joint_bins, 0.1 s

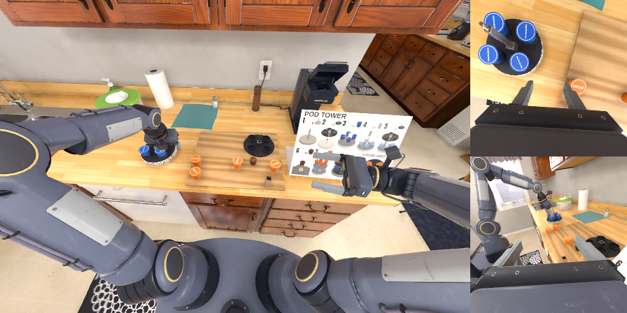R joints 33 1 -6 119 54 92 52, 332 -217 1163, 26 95 -18, 96 -28 -7, 110. L joints 14 14 9 102 -31 47 18, 489 321 1041, 29 5 -95, 18 -98 0, 62. Torso joints 539. Base. Camera 48 6 1548, 63 5 -77, 8 -100 0

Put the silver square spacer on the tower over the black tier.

128 128 128 128 128 128 128 255 118 128 130 135 122 128 143 144 128 128 128 128
